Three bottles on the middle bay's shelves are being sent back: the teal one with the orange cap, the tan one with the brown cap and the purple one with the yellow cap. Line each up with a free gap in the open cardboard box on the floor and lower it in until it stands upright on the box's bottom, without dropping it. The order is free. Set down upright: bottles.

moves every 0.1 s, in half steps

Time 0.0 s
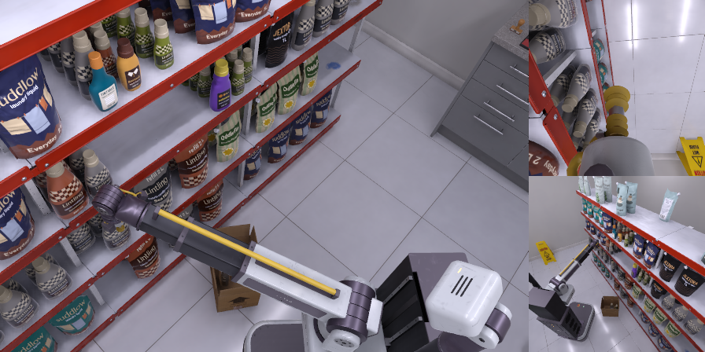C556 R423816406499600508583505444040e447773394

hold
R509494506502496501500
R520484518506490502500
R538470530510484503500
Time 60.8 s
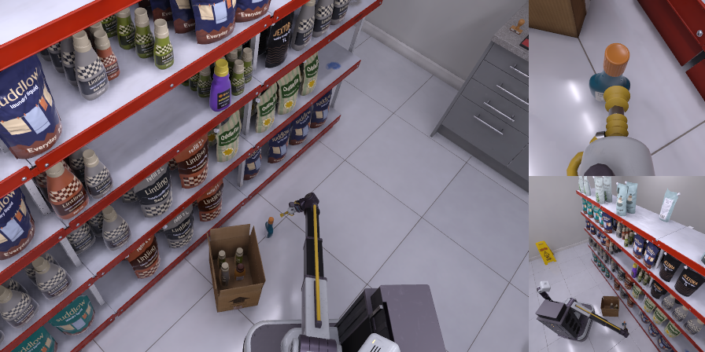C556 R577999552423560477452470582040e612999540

R477456492501508463500
R475460492500508467500
R475466492500506469500
R479474493500504475500
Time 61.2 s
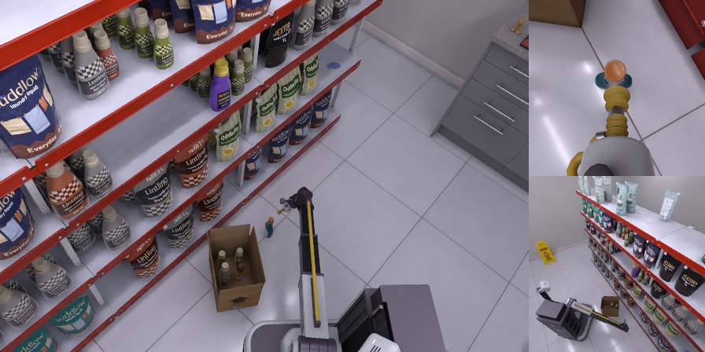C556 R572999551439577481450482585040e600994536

R485482494501504482500
R492490498
R498496499499500498500
R500500500
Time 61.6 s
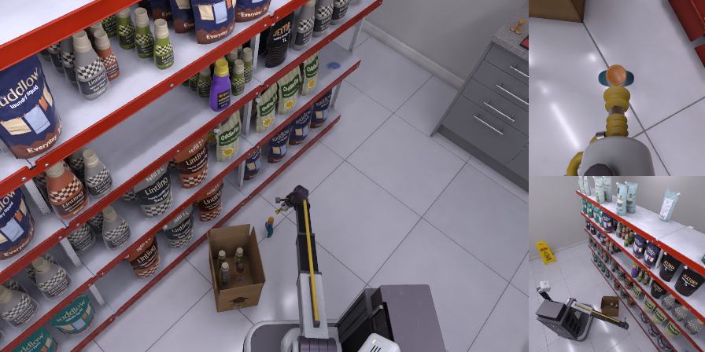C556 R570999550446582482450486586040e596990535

hold
hold
R498504499503500495500
R497508497505500487500
R493512496507500479500
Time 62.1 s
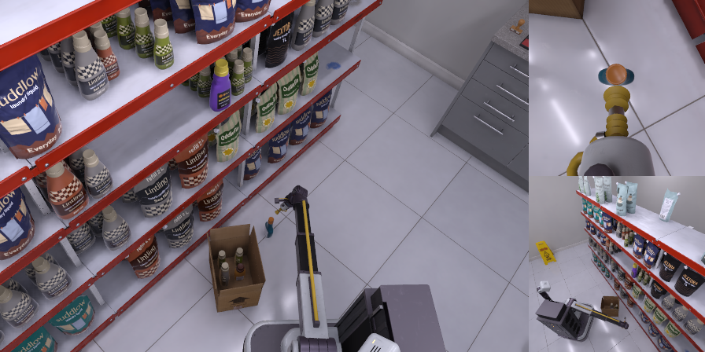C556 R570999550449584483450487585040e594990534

R490514497509500471500
R488518497510500468500
R489520495511500466500
R487520495513500464500
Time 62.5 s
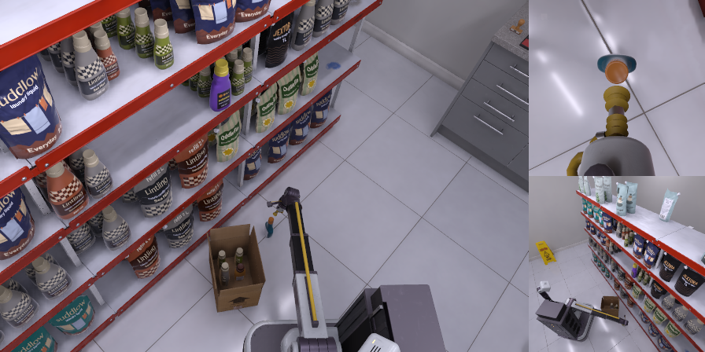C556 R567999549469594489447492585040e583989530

R487518495513500464500
R489516495512500468500
R490516497509500471460
R492520498508500477500
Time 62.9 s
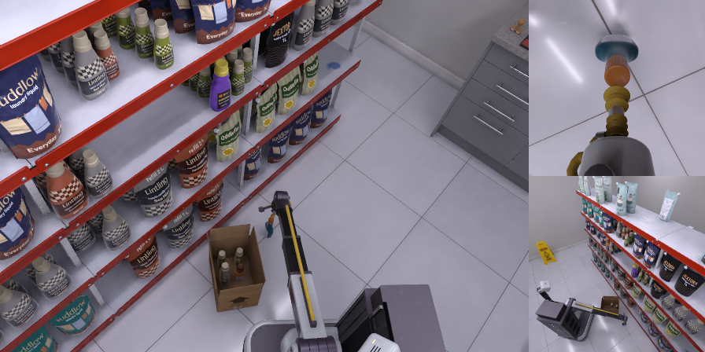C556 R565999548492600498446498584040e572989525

R494524498506500483500
R496528499
R500530500
R500526500
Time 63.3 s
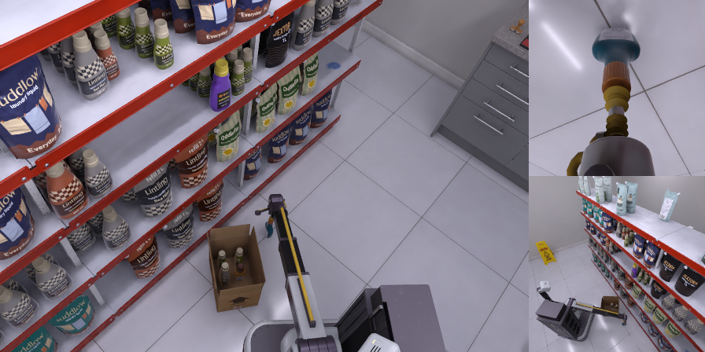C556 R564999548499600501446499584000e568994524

R500516500
R500508500
hold
hold
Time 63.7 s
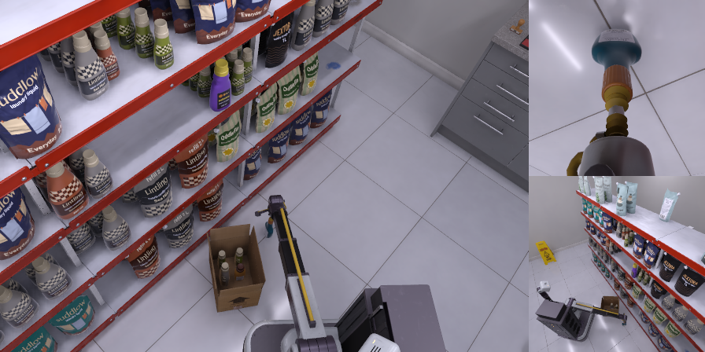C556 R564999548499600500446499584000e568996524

R500484500
R500460500500502500500
R500424500500504500500
R500404500500506500500
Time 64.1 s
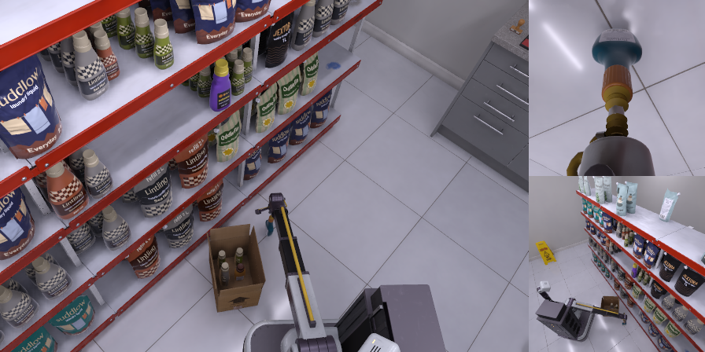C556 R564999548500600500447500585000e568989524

R500386500500508500500
R500384500500510500500
R501382498500510500500
R499386498500510500500
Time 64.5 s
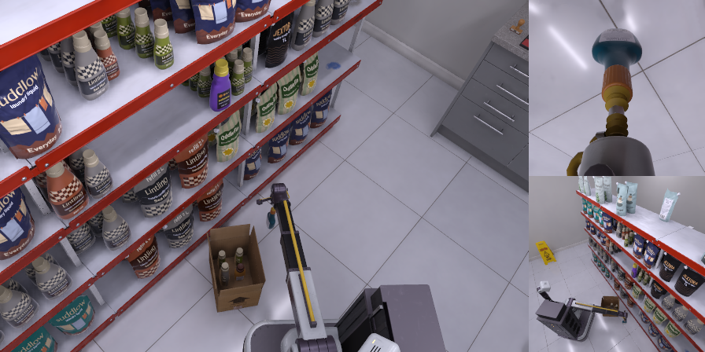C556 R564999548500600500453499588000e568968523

R497386495500508500500
R496386491500508500500
R494384484500508500500
R491386477500508500500
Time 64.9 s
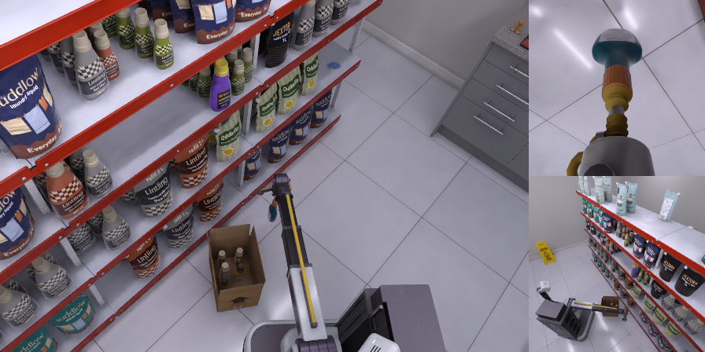C556 R564997546500600500458499591000e567947521

R488388468500508500500
R484394457500506500500
R481402446500506500500
R477408436
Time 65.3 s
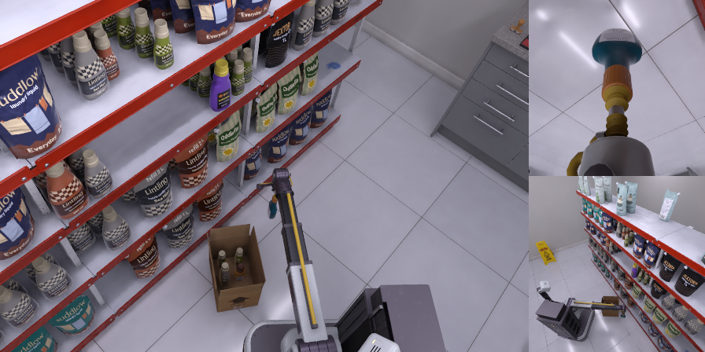C556 R560975537500600501463499593000e565928512

R474418425500504500500
R470426416
R468438409
R467444405
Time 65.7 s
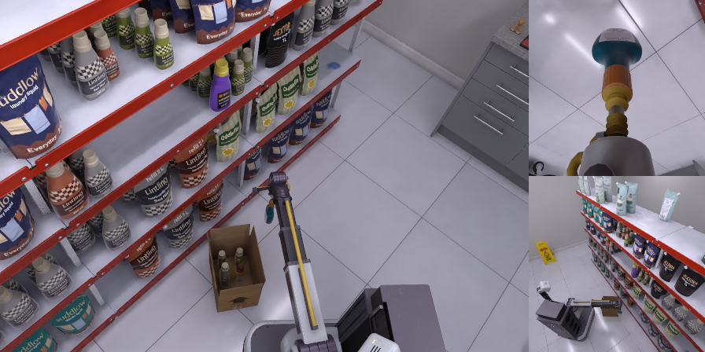C556 R554960520500600501464499593000e560915496

R464454400498498499500
R464460400
R461466397500496500500
R462470393
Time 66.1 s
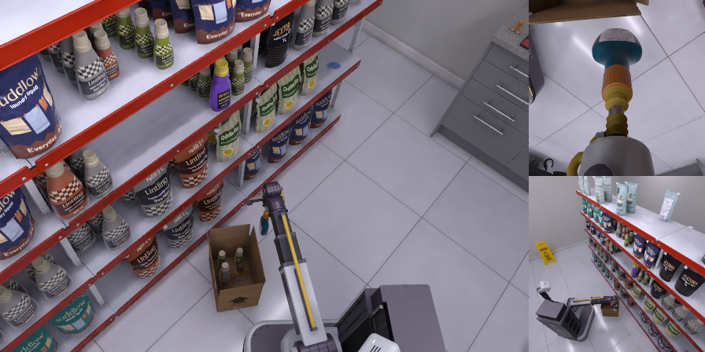C556 R547951499500600500463500593000e554908475

R462478393500496500500
R462484393500494500500
R462492393499494502500
R463498395499494502500
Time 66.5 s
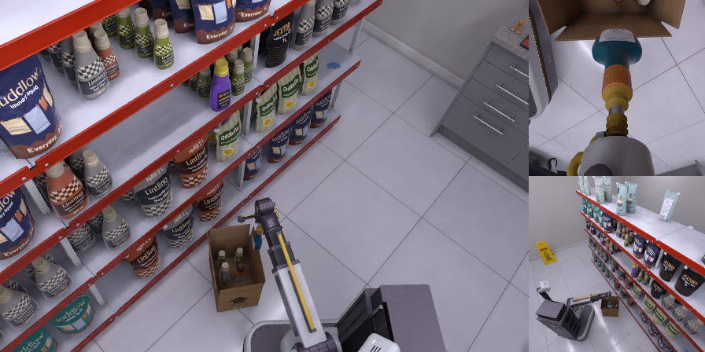C556 R539948477500600501460499591000e548906454

R467518403498494499500
R470538416498496499500
R478568441500496500500
R488590466
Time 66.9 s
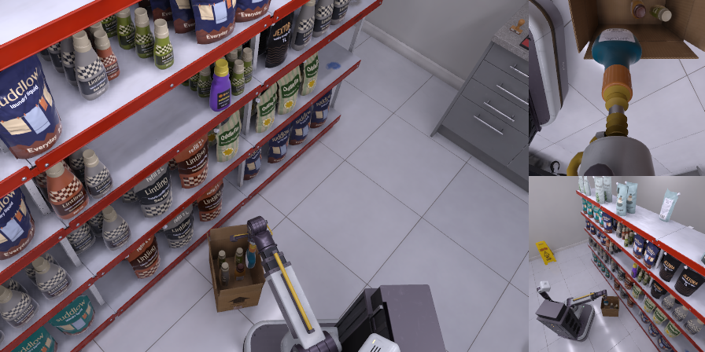C556 R532956459500600500456500590000e544913437

R495604486
R497610495
R499614502
R501612502
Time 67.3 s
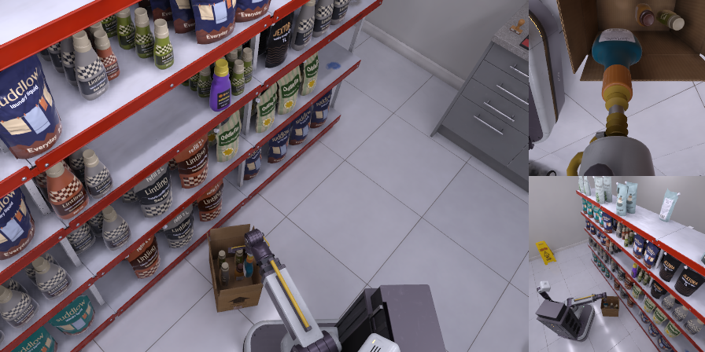C556 R532979457500600500456500590000e544932435

R500612500
R500612500
R500612500
R500612500
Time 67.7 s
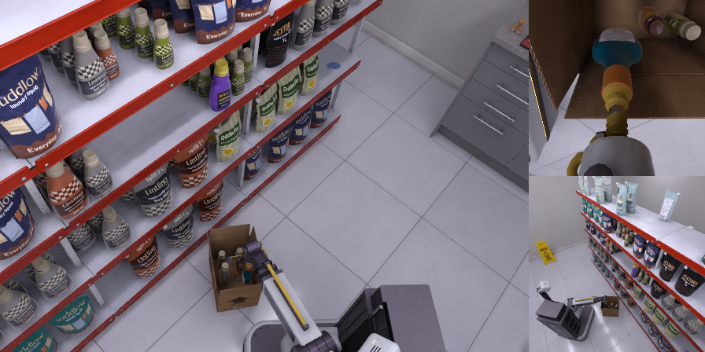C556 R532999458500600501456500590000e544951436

R500610500
R500610500
R500610500
R500610500
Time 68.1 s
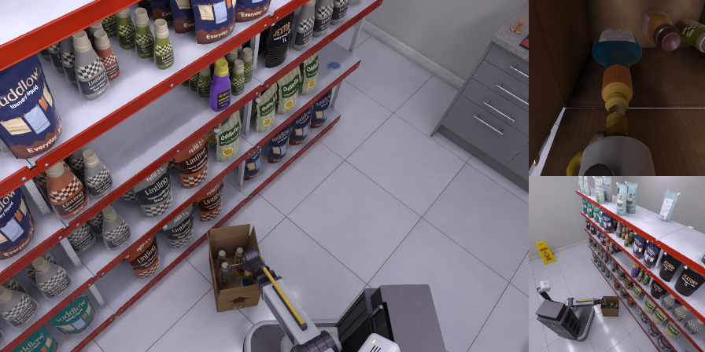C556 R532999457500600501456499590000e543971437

R500602500
R500586500
R500564500
R500542500
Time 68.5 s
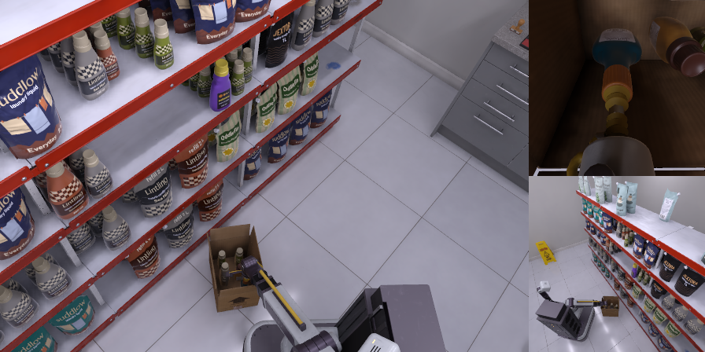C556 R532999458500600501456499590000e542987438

R500526500
R501518498
R500508500
hold
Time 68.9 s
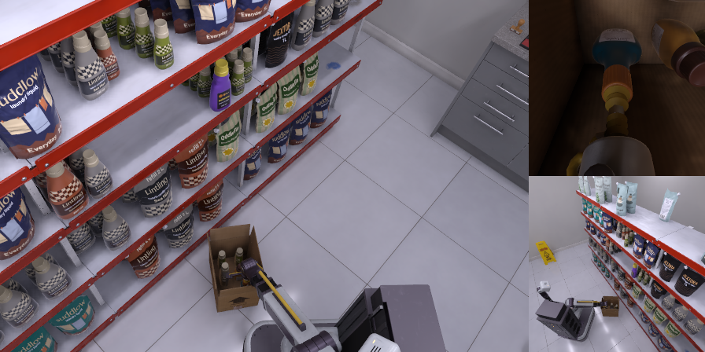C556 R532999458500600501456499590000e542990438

hold
R500504500500500500530
hold
hold
hold
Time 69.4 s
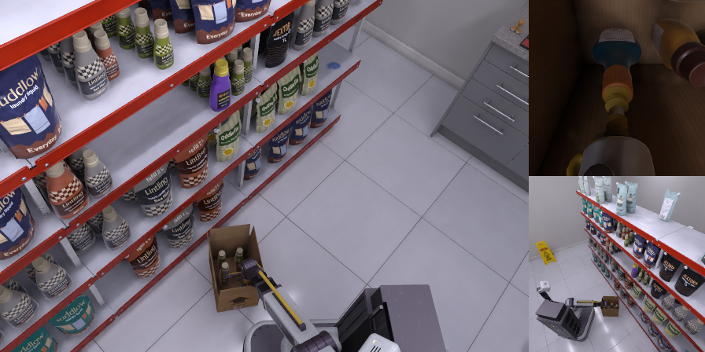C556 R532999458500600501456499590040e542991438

hold
hold
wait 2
R500490500
R500470500
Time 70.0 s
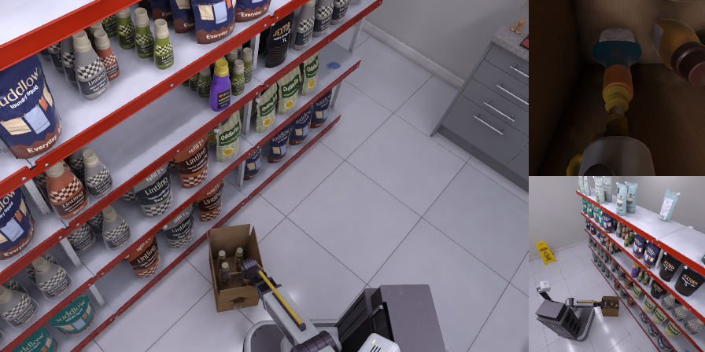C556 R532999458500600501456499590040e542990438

R500442500
R500414500
R500398500
R500390500
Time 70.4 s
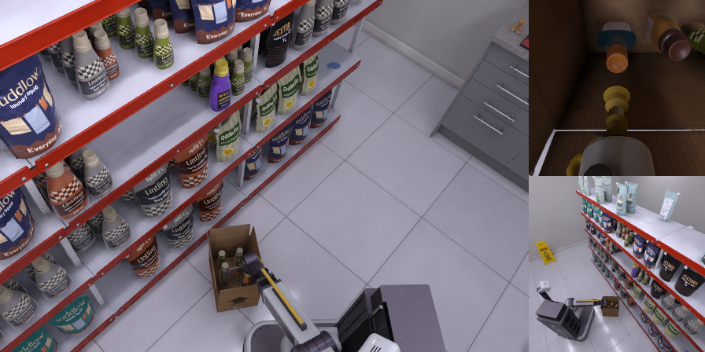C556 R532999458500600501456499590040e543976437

R500386500499502502500
R499384502
R498384508501506502500
R497386512503508503500
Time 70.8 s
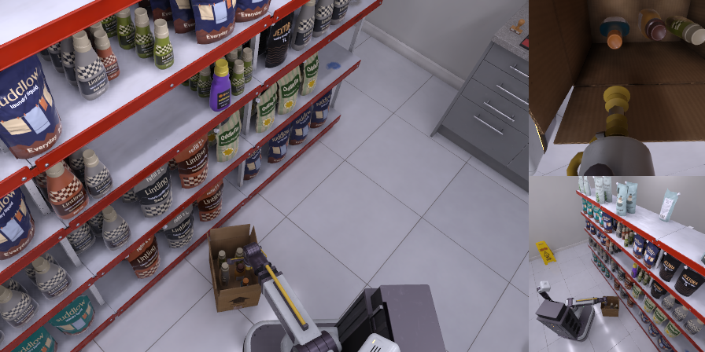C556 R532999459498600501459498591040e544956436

R498388514505512505500
R497386518506514508500
R496386522508516510500
R495388526510520511500
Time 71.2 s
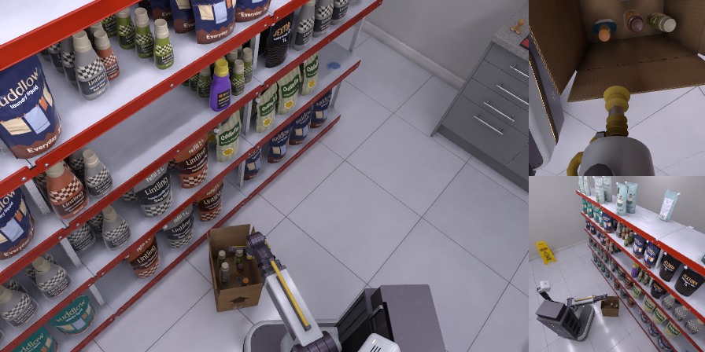C556 R531983462493600506469492595040e546937437

R494388530510522511500
R493388533509524513500
R493390535511526513500
R493390535513528514500
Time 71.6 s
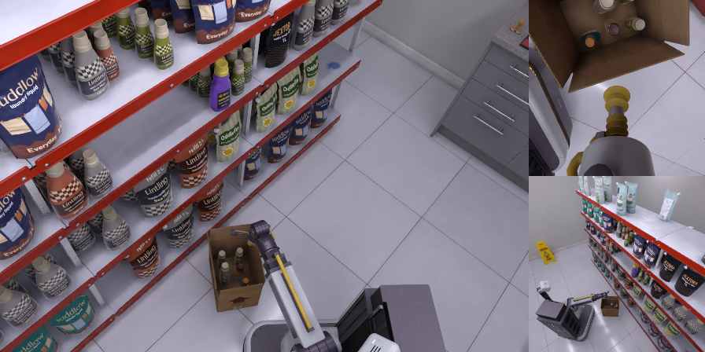C556 R530959469486598516487482598040e547919439

R493388535512528516500
R493390535511528515500
R493392535511526515500
R493390535513526514500
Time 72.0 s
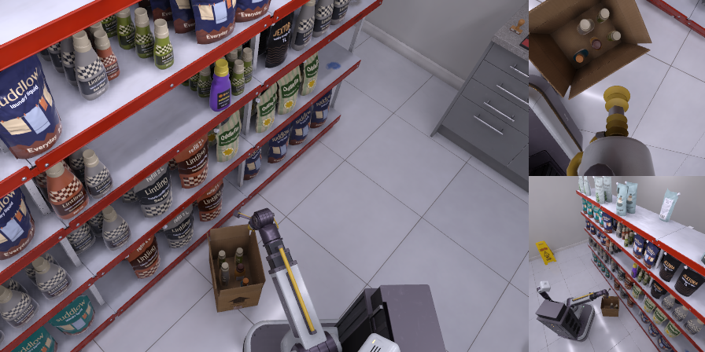C556 R528936476480594527509474596040e548901441

R493390533513526514500
R493390533511528515500
R493390535511528515500
R493390535513528514500
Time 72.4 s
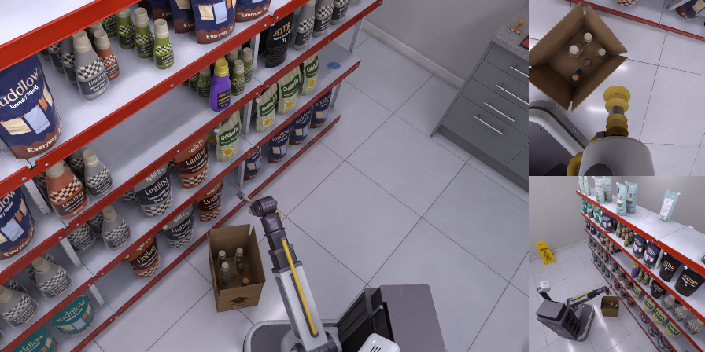C556 R527913483477589539531468590040e548883444

R493394533513526514500
R494400531511524513500
R495416526508520510500
R495438519506514508500
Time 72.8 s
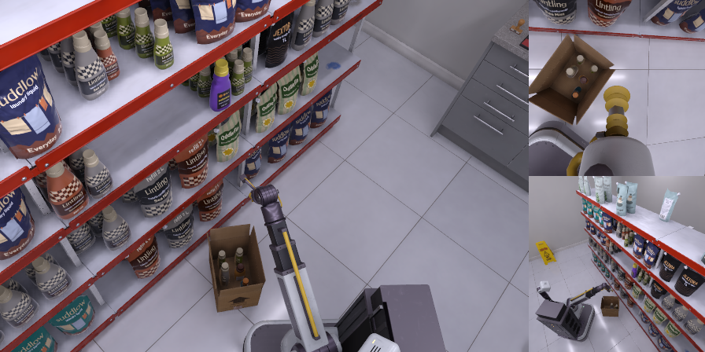C556 R526893489477584549547466581040e546867446

R497462512505510505500
hold
hold
R500500500
hold
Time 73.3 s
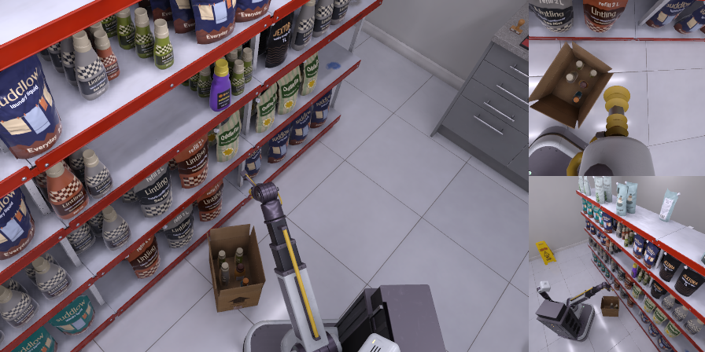C556 R526890490477583551550465579040e546864447

R499496502
R498484508503498505500
R496466515506498510500
R493442525510498517500
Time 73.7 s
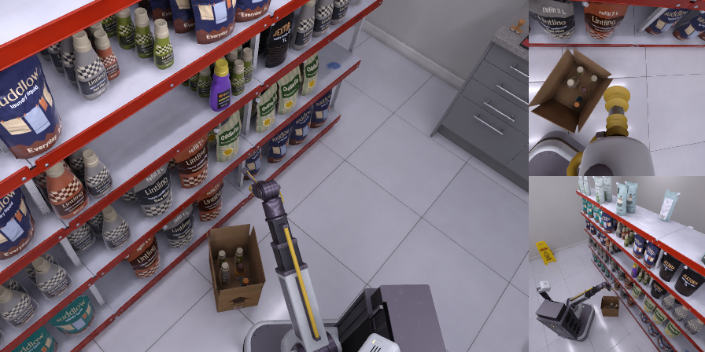C556 R525885493472580553551465579040e547861448

R491424533515496522500
R490412537516496527500
R489406541517496529500
R487406542517496529500
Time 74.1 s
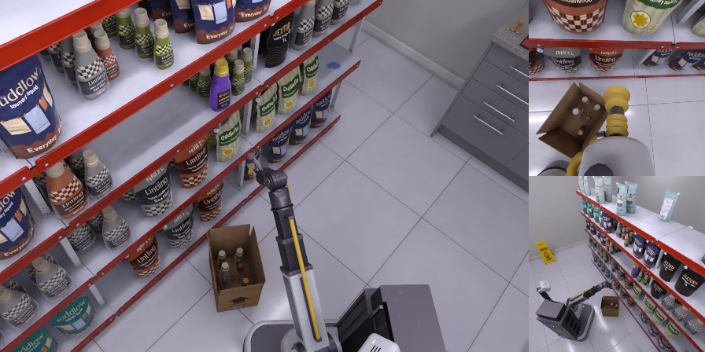C556 R523866501456566561556467576040e551851452

R489404541520494528500
R489404541520494528500
R489404541517496529500
R488404540517496529500
